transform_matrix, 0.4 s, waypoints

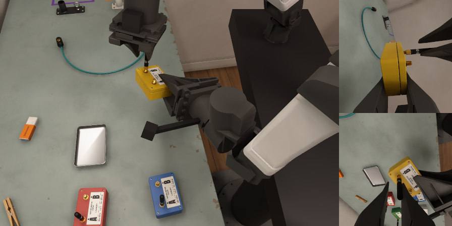R 421 -101 185, 14 23 -96, -96 29 -7, 22. L 385 -71 127, 43 -89 -14, -13 -22 97, 27. Camera 381 296 559, -2 -56 -83, -100 2 1
right matrix: -0.259 -0.955 0.143 0.421 -0.929 0.287 0.234 -0.101 -0.265 -0.072 -0.962 0.185; gripper: 0.022
left matrix: 0.895 -0.128 0.427 0.385 0.395 -0.216 -0.893 -0.071 0.207 0.968 -0.143 0.127; gripper: 0.027

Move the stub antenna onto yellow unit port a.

right matrix: -0.901 -0.409 0.145 0.418 -0.369 0.898 0.239 -0.105 -0.228 0.162 -0.960 0.187
left matrix: 0.897 -0.140 0.419 0.383 0.384 -0.220 -0.897 -0.072 0.218 0.965 -0.144 0.127; gripper: 0.018
